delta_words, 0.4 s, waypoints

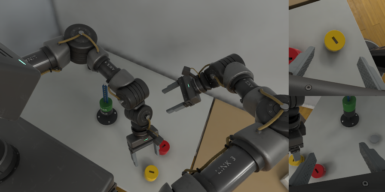R 165 636 437, -70 71 -9, -13 0 99, 84. L 94 759 249, 24 87 -44, -87 -1 -49, 84. Base. Camera 863, 9 81 58, 99 -11 0

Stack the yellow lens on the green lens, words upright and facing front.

R near 1 tipaway 0 L right 24 down 67 near 28 tipnear 1 ccw 2 tipright 1 B500500500
